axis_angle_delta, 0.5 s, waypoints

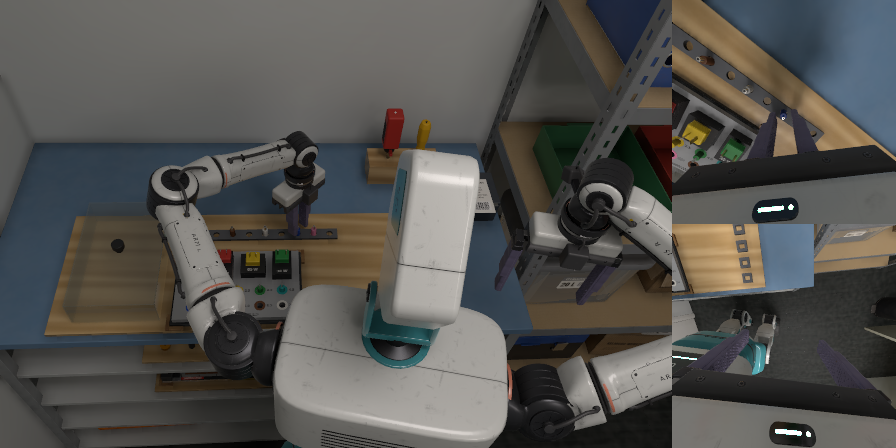R 240 -240 1213, 0 0 -100, 0 -100 0, 128. L 522 236 909, 0 0 -100, 85 -52 0, 27. Base. Camera -352 70 2030, 62 5 -78, 16 -98 7

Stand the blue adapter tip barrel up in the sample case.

right position: 0.1 0.0 0.0
left position: -0.1 0.0 -1.3; rotation: 0.34 -0.93 0.16 0.1
base: 0.0 0.0 0.0
